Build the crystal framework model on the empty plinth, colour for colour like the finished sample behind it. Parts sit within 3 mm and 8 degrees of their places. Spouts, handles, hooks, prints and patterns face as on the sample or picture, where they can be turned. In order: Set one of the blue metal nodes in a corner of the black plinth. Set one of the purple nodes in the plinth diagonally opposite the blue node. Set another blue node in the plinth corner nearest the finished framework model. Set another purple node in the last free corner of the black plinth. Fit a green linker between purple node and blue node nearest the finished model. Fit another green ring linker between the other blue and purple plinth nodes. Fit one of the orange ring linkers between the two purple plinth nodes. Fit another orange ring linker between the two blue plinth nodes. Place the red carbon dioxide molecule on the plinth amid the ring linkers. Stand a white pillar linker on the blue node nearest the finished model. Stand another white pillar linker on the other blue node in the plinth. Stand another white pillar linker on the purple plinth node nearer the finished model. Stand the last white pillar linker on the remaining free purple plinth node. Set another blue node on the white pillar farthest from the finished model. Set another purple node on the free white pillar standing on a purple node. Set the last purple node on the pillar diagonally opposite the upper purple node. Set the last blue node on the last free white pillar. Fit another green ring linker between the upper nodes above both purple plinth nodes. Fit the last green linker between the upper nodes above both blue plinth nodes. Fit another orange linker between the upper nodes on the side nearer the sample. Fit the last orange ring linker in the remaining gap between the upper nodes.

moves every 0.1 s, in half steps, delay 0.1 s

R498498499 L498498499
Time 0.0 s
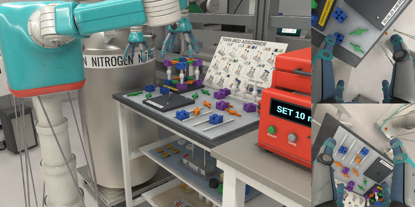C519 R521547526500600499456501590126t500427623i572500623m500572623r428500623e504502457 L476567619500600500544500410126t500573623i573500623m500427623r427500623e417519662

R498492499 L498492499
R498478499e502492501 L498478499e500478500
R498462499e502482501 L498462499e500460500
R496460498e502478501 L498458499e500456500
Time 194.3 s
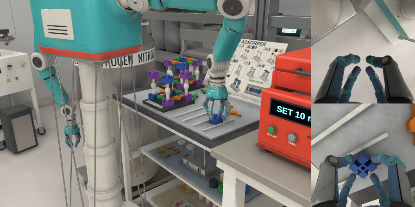C519 R556612530500600500578500437048t500469623i531500623m500531623r469500624e560501486 L378689629500600500577500436020t500517623i517500623m500483623r483500623e355567628

hold
hold
hold
Rt500506500i496500501m500495500r506500500
hold
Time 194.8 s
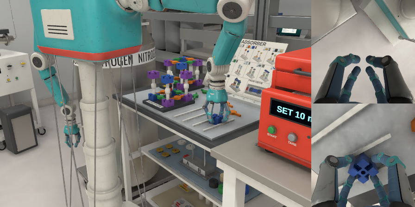C519 R556614530500600501578500437048t500469623i531500623m500531623r469500624e560503486 L378689629500600500577500436020t500517623i517500623m500483623r483500623e355567628

Rt500505500i495500500m500495500r506500500
Rt500504499i495500498m500495499r506500498
R500488500t500510496i486500494m500486495r514500494
R500472500t500513494i482500492m500482492r518500492
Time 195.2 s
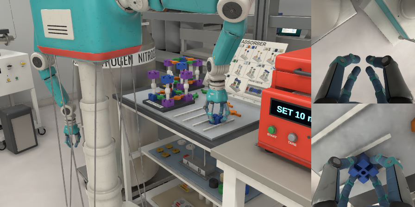C519 R556614530500600501578500437038t500475623i526500623m500526623r475500623e560503486 L378689629500600500577500436020t500517623i517500623m500483623r483500623e355567628

R497448501t500511495i485500494m500484493r516500493
R495424507500502500500t500511495i485500494m500484493
R492408514499504502500t500513495i483500493m500482492r518500492
R488402525499506502500t500513494i481500492m500481491
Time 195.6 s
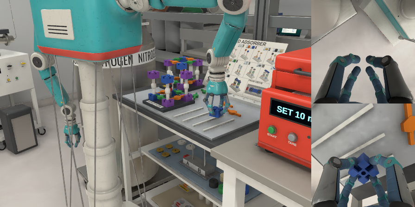C519 R555602531500600501577500436035t500476623i525500622m500525623r476500622e558492482 L378689629500600500577500436020t500517623i517500623m500483623r483500623e355567628

R481406538500506500500t500514494m500480491r519500491
R475414548500506500500
R470426561500506500500
R466438572500506500500
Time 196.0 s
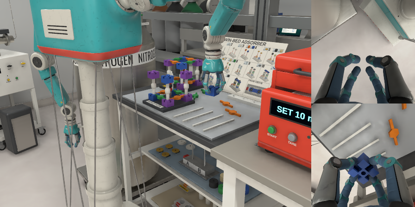C519 R552584538500600501574500433034t500476623i525500622m500524622r477500622e557485482 L378689629500600500577500436020t500517623i517500623m500483623r483500623e355567628

R460452581500508500500e528518556
R458464587500508500500
R457472590500508500500
R455478590500508500500
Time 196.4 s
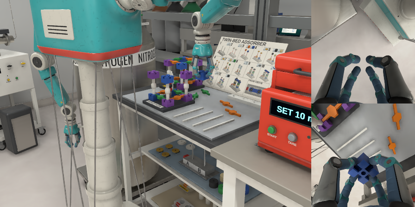C519 R544574555500600500571500429034t500476623i525500622m500524622r477500622e563488493 L378689629500600500577500436020t500517623i517500623m500483623r483500623e355567628

R456482592500508500500
R456482592502508501500
R454482592502508501500e507524605
R455484590500508500500t500513494i482500493m500481491r518500492
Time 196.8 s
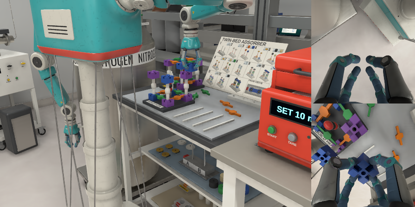C519 R534570575500600500566500425034t500476623i525500622m500524622r477500622e568497514 L378689629500600500577500436020t500517623i517500623m500483623r483500623e355567628

R455484590500506500500
R455482590500506500500
R455486588500506500500
R458496587502506501500
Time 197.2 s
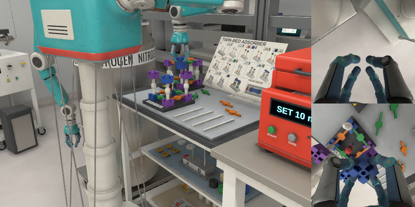C519 R523566597500600500562500421034t500476622i525500622m500524622r477500622e564502542 L378689629500600500577500436020t500517623i517500623m500483623r483500623e355567628

R462514575503504499500
R472538556503504499500
R483550532500504500500
R493546512
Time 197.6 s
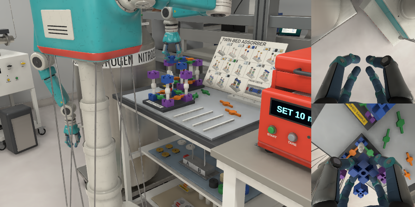C519 R516572612501600501559500419034t500476622i525500622m500524622r477500622e558508555 L378689629500600500577500436020t500517623i517500623m500483623r483500623e355567628

R497528503
R498512499
hold
hold
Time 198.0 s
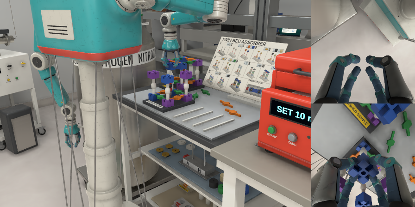C519 R516578613501600500558500419034t500476622i525500622m500524622r477500622e557511556 L378689629500600500577500436020t500517623i517500623m500483623r483500623e355567628

hold
R501498498
R500502500
R500508500
R500508500
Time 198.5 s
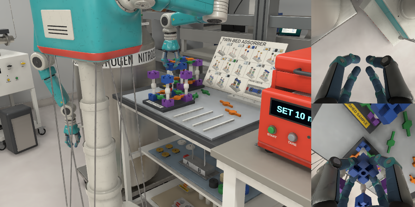C519 R516578613501600501558500419034t500476622i525500622m500524622r477500622e557511555 L378689629500600500577500436020t500517623i517500623m500483623r483500623e355567628

R499508497
R499508497
R499508497
R501508498
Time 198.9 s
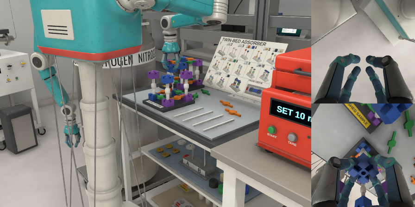C519 R516581613501600501558500419034t500476622i525500622m500524622r477500622e557513555 L378689629500600500577500436020t500517623i517500623m500483623r483500623e355567628

R501508498
R501508498
R501512498
R501514496
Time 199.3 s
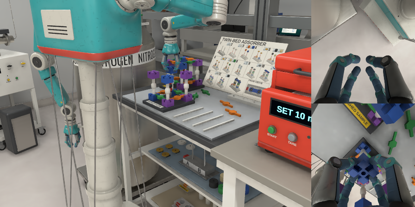C519 R516582613501600501558500419034t500476622i525500622m500524622r477500622e557513555 L378689629500600500577500436020t500517623i517500623m500483623r483500623e355567628

R501512496t500514494i481500492m500480491r519500492
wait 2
R501504498t500507497i490500496m500489496r510500496
R501502498t500499500i499500500m500499500r501500500
R499498497t500499500i501500500m500501500r499500500
R499494497t500498500i502500500m500503500r498500500
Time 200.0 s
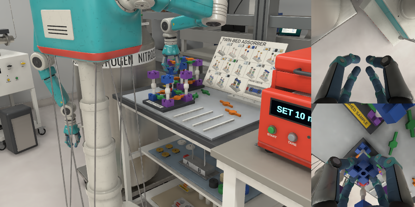C519 R516583613501600501558500419037t500475623i526500623m500525623r476500623e557514555 L378689629500600500577500436020t500517623i517500623m500483623r483500623e355567628

R501480498t500497500i503500500m500503500r497500500
R503464499t500497500i503500500m500503500r497500500
R509450499500502500500i502500500m500502500r497500500
R520450497t500498500r497500500
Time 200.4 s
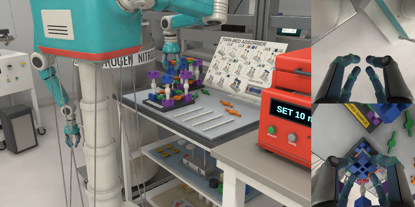C519 R517579613501600501558500419043t500472623i529500623m500529623r472500623e558510555 L378689629500600500577500436020t500517623i517500623m500483623r483500623e355567628

R544468498500502500500i501500500m500501500
R563494498500502500500t500498500m500501500
R576516497500504500500i501500500
R581534497500504500500
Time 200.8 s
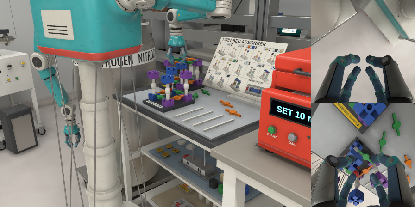C519 R525574613501600500557500418046t500470623i530500623m500529623r470500623e561507551 L378689629500600500577500436020t500517623i517500623m500483623r483500623e355567628

R572554498500504500500m500501500r499500500
R559570497500504500500
R541582499500504500500
R529590498501506498500
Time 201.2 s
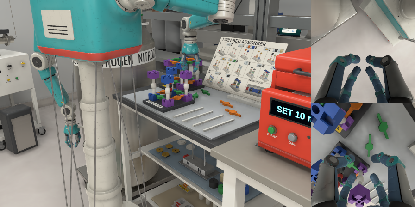C519 R541585612500600500554500416048t500469623i530500623m500530623r470500623e561511546 L378689629500600500577500436020t500517623i517500623m500483623r483500623e355567628

R518588498
R509580499502502501500
R504562500502502501500
R502540501
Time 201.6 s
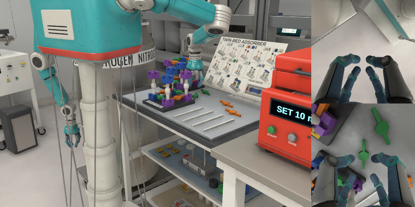C519 R545604612500600500552500415048t500469623i530500623m500531623r469500623e558521547 L378689629500600500577500436020t500517623i517500623m500483623r483500623e355567628

R500518500
hold
hold
hold
R499508497t500504500i496500500m500496500r504500500
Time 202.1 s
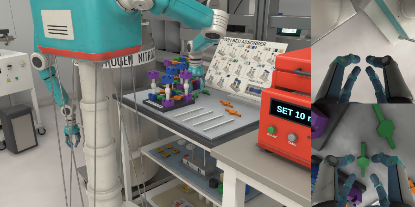C519 R546610612500600501551501414048t500469623i530500623m500531623r469500623e556525548 L378689629500600500577500436020t500517623i517500623m500483623r483500623e355567628

R499520497498500499500
R499524497
R498520499t500508497i488500496m500488496r512500496
R498516499t500501500i499500500m500499500r501500500
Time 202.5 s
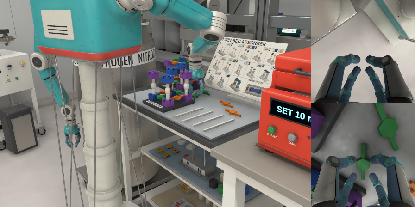C519 R546614612500600500552500414040t500473623i526500623m500527623r473500623e554527549 L378689629500600500577500436020t500517623i517500623m500483623r483500623e355567628

R500510500t500508498i488500496m500488496r512500496
R500504500t500497502i505500502m500504502r496500502
hold
Rt500495502i507500503m500507503r494500503
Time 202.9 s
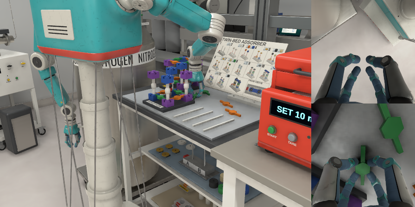C519 R545617612501600500551500414029t500478622i521500621m500521621r479500621e553528549 L378689629500600500577500436020t500517623i517500623m500483623r483500623e355567628

Rt500498500i503500501m500503501r497500501
Rt500504500i496500500m500496500r504500500
Rt500505500i494500500r506500500
Rt500505500m500495500
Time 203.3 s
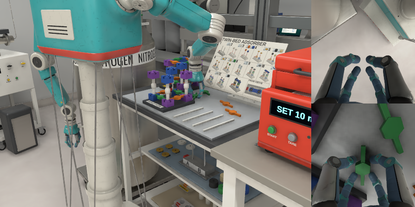C519 R545617612501600500551500414037t500474623i526500623m500525623r475500623e553528549 L378689629500600500577500436020t500517623i517500623m500483623r483500623e355567628

Rt500504499i493500498m500493498r507500498
R501494498t500513494i481500491m500481491r519500491
R499478497500502500500t500519490i474500485m500474485r526500485
R498456499500504500500t500516492i478500488m500478488r523500488
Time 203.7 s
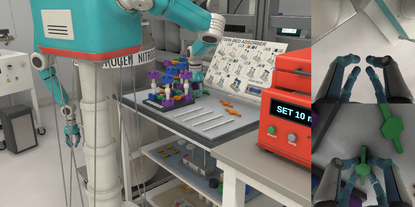C519 R545616612500600500551500414026t500480622i520500623m500519622r481500623e554527549 L378689629500600500577500436020t500517623i517500623m500483623r483500623e355567628

R500428500500510500500t500514493i479500489m500480490r521500489
R500406500500516500500i480500489r520500489
R500394500500522500500i481500490m500481491r519500490
R498390499499526502500t500513494
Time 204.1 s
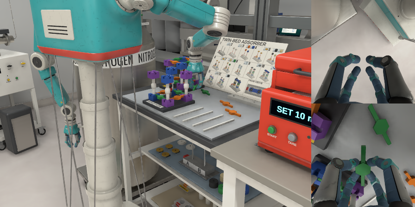C519 R546602612501600500545500411025t500480622i519500622m500519622r481500622e558521547 L378689629500600500577500436020t500517623i517500623m500483623r483500623e355567628

R498390499499530502500
R497394497500532500500i482500491m500482491
R493410491500528500500r518500491
R484432481500524500500t500512494
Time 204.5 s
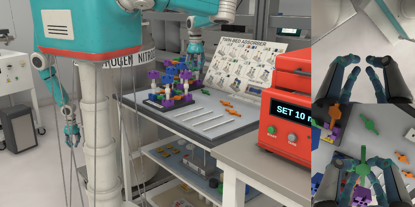C519 R545579612500600500525500403025t500480622i519500622m500519622r481500622e563510544 L378689629500600500577500436020t500517623i517500623m500483623r483500623e355567628

R465462458500524500500
R449486437498526499500e512488464
R437498424498528499500
R432502420500528500500
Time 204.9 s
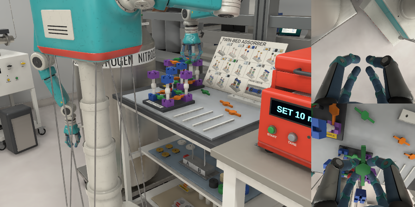C519 R538570604501600500506500400025t500480622i519500622m500519622r481500623e565505538 L378689629500600500577500436020t500517623i517500623m500483623r483500623e355567628

R432502420499526502500
R438504427499522502500
R456512447500514500500
R474520468500508500500
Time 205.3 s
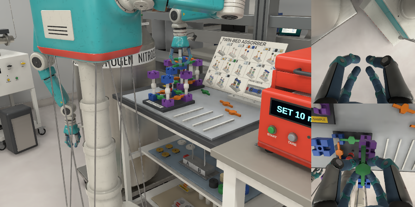C519 R523571585501600500486500401025t500480622i519500622m500519622r481500623e566507528 L378689629500600500577500436020t500517623i517500623m500483623r483500623e355567628

R488514487
R495504496
hold
hold
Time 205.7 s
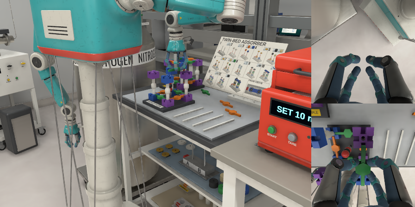C519 R521574583501600500484500401025t500480622i519500622m500519622r481500623e566509528 L378689629500600500577500436020t500517623i517500623m500483623r483500623e355567628

R500506500502498501500
R501516498504496501500
R501516496
R501512498
R499508502
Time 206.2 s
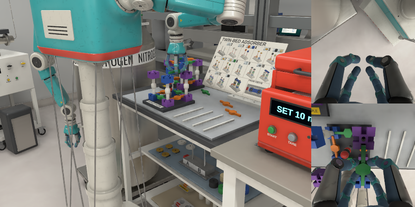C519 R521577583500600502485502401025t500480622i519500622m500519622r481500623e566511526 L378689629500600500577500436020t500517623i517500623m500483623r483500623e355567628

R500506500
R501504498
hold
hold
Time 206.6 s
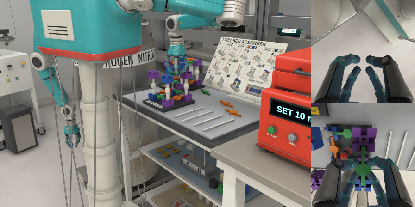C519 R521579583500600502485502401025t500480622i519500622m500519622r481500622e566511526 L378689629500600500577500436020t500517623i517500623m500483623r483500623e355567628

R498498499
hold
R500502500
R500506500i483499491r518499491
R500510500
R501510498
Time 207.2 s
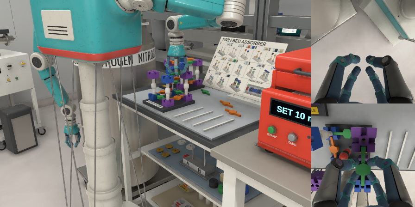C519 R521580583500600502485502401025t500480622i519500622m500519622r481500622e565512527 L378689629500600500577500436020t500517623i517500623m500483623r483500623e355567628

R501506498t500513494i482499491r519499491
Ri481499491m500481490r519499490
Rt500514493i481499490r520499489
Ri481499491r520499490
Rt500510495i485499493m500485493r515499493
Rt500504499i495500498m500495498r505500498
R500498500t500499500i501500500m500501500r499500500
R500496500t500498500i502500500m500502500r498500500
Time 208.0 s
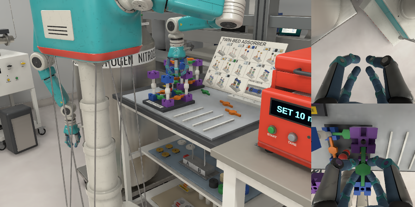C519 R521581583500600502485502401027t500479623i520500623m500520622r480500623e565513526 L378689629500600500577500436020t500517623i517500623m500483623r483500623e355567628

R500494500t500497500i503500500m500503500r497500500
R500478500500502500500t500497500i503500500m500503500r497500500
R501458503500506500500
R510444513500516500500i502500500m500502500r497500500
R521442523500526500500t500499500i502500500m500502500
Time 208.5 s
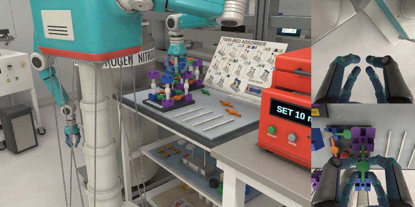C519 R521576583500600501483501401034t500476623i524500623m500523622r477500623e566510526 L378689629500600500577500436020t500517623i517500623m500483623r483500623e355567628

R531460536500532500500t500499500
R537484542500536500500t500499500
R537500542499536502500e497500518
R535506542500534500500e497502520
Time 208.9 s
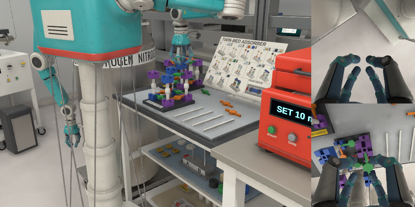C519 R528569590500600501461501408037t500475623i525500623m500525623r475500623e566506529 L378689629500600500577500436020t500517623i517500623m500483623r483500623e355567628

R532510538500534500500t500499500m500501500e497504520
R531510536500536500500e495512519
R529508535500536500500e495512519
R530510533500534500500
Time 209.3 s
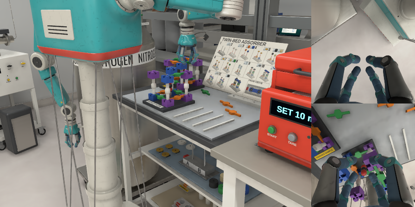C519 R535571599500600501438501421038t500474623i525500623m500526623r474500623e566508533 L378689629500600500576500436020t500517623i517500623m500483623r483500623e355567628

R530510533500534500500
R528508532500536500500
R526510532501536498500
R526512532501534498500
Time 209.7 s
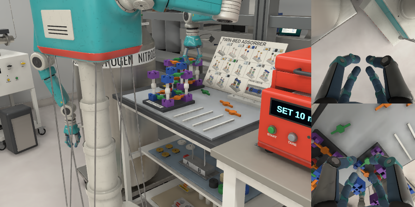C519 R542573606500600500420500440039t500474623i525500623m500526623r474500623e564510538 L378689629500600500577500436020t500517623i517500623m500483623r483500623e355567628

R527512530500534500500
R527514530500534500500
R525518529500536500500
R525520529500536500500
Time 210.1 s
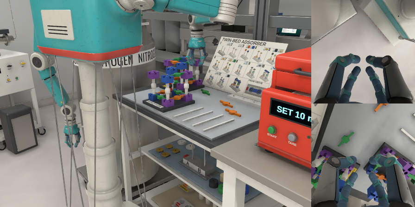C519 R548577613500600500407500463039t500474623i525500623m500526623r474500623e562512543 L378689629500600500577500436020t500517623i517500623m500483623r483500623e355567628

R523522528500534500500
R522526526500534500500
R523530524501536498500
R521534523501536498500
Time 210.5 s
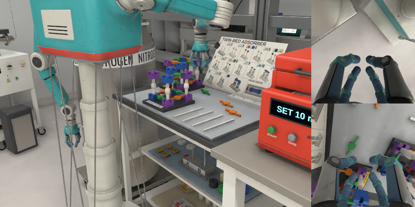C519 R553582619500600500401500489039t500474623i525500623m500526623r474500623e559516549 L378689629500600500577500436020t500517623i517500623m500483623r483500623e355567628

R517538522500534500500
R516542519500534500500
R517548517500534500500
R513552516500534500500
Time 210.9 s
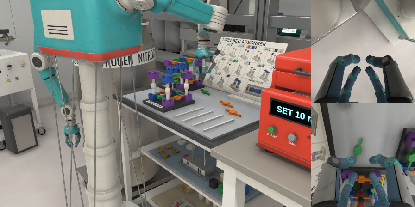C519 R558591624500600499401500516039t500474623i525500623m500526623r474500623e555520554 L378689629500600500577500436020t500517623i517500623m500483623r483500623e355567628

R510560513500536500500
R507564509501534498500
R503556503501524498500
R502540501500514500500
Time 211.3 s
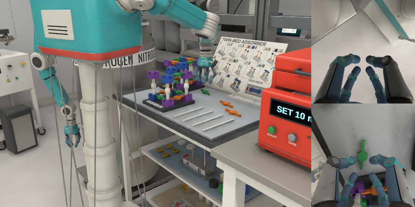C519 R560604627500600499409500541039t500474623i525500623m500526623r474500623e548527561 L378689629500600500577500436020t500517623i517500623m500483623r483500623e355567628

R500520500500506500500
hold
hold
R501498498
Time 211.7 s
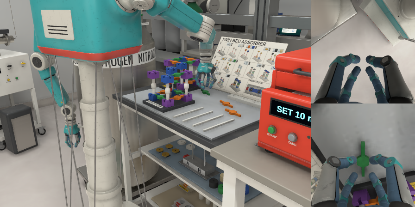C519 R560610628500600499411501547039t500474623i525500623m500526623r474500623e544529563 L378689629500600500577500436020t500517623i517500623m500483623r483500623e355567628

hold
R498500499
R498508499
R499518497
